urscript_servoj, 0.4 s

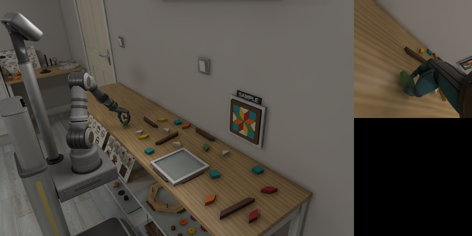R joints -51 19 2 112 -52 53 112, 393 262 33, 3 -2 -100, 90 -43 4, 14, tips 13 20 105, 13 56 105, 5 37 56. Torso joints 440. Base. Camera -150 -1150 764, 49 75 -44, 82 -57 -5
servoj([-0.8848, 0.3402, 0.0424, 1.9514, -0.9043, 0.9298, 1.9596])
rq_move(212)
set_thumb([0.013, 0.020, 0.105])
set_index([0.013, 0.056, 0.105])
set_middle([0.005, 0.037, 0.056])
set_torso([0.440])
set_base([0.000, 0.000, 0.0000])

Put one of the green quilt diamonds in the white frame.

servoj([-0.8238, 0.2438, 0.0260, 1.9763, -0.8807, 0.9090, 1.8215])
rq_move(255)
set_thumb([0.013, 0.027, 0.103])
set_index([0.014, 0.050, 0.104])
set_middle([0.005, 0.037, 0.055])
set_base([0.000, 0.000, 0.0002])
